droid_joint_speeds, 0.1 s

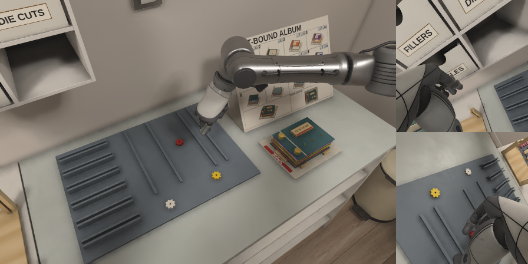R joints 47 50 -52 100 72 -71 -50, 651 -241 889, 25 -30 -92, -8 94 -33, 22, tips 15 24 122, 17 77 123, 7 47 80, -11 44 71. L joints 64 64 -48 117 58 -86 63, 673 251 1166, 0 0 -100, -100 0 0, 104, tips 9 10 133, 25 -112 135, 7 -113 135, -11 -113 131. Torso joints 787. Base. Camera 253 168 1473, 51 -44 -74, -65 -76 0

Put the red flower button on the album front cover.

[-0.05, -0.35, 0.15, -0.49, -0.07, 0.30, 0.63, 0.80, 0.000, 0.000, 0.000, 0.000, 0.000, 0.000, 0.000, 0.000, 0.000, 0.000, 0.000, 0.000, 0.00, 0.00, 0.00, 0.00, 0.00, 0.00, 0.00, 0.00, 0.000, 0.000, 0.000, 0.000, 0.000, 0.000, 0.000, 0.000, 0.000, 0.000, 0.000, 0.000, 0.000, 0.000, 0.000, 0.00]
